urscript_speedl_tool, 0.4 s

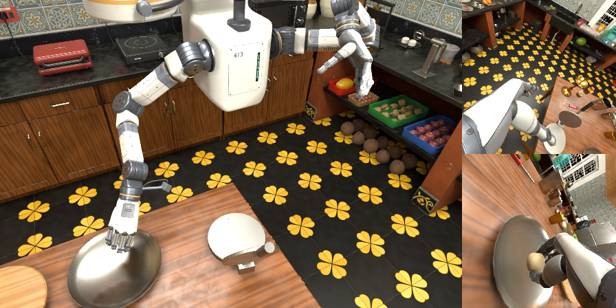R -313 810 529, -34 93 -15, 17 -10 -98, 31, tips 15 23 124, 21 69 125, 4 68 125, -13 63 122, -28 65 109. L 289 366 719, -55 62 -56, -83 -32 45, 96, tips 15 12 123, 21 -106 124, 4 -106 125, -13 -107 122, -28 -104 102. Camera 867, 1 65 76, 100 -1 0

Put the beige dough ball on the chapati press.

speedl(in_tool([0.011, 0.007, -0.062, 0.00, 0.00, 0.00]), a=5) # right
rq_move(179) # right
set_thumb([0.000, 0.000, 0.000]) # right
set_index([0.000, 0.000, 0.000]) # right
set_middle([0.000, -0.002, 0.000]) # right
set_ring([0.000, 0.000, 0.000]) # right
set_little([0.000, 0.000, 0.000]) # right
speedl(in_tool([0.000, 0.000, 0.000, 0.00, 0.00, 0.00]), a=5) # left
rq_move(0) # left
set_thumb([0.000, 0.000, 0.000]) # left
set_index([0.000, 0.000, 0.000]) # left
set_middle([0.000, 0.000, 0.000]) # left
set_ring([0.000, 0.000, 0.000]) # left
set_little([0.000, 0.000, 0.000]) # left
